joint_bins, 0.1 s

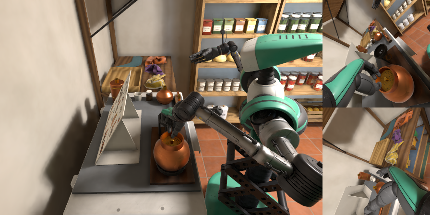R joints 4 48 54 141 -99 77 -70, 429 -308 1137, 58 80 -11, 71 -57 -40, 96, tips 15 -12 123, 21 106 124, 4 106 125, -13 107 122, -28 104 102. L joints 68 106 -32 117 131 -72 -48, 402 346 1067, 19 5 -98, -46 89 -4, 12, tips 14 -33 124, 24 -60 125, 6 -60 125, -10 -43 56, -22 -42 51. Torso joints 179. Base. Camera 261 910 1564, 26 -79 -55, -95 -31 0

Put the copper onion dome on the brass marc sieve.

128 128 128 128 128 128 128 255 128 128 128 128 128 128 128 128 128 128 128 128 128 128 128 132 129 125 125 132 125 112 55 128 128 128 128 128 128 128 128 128 128 129 129 128 128 129 128 128 128 128
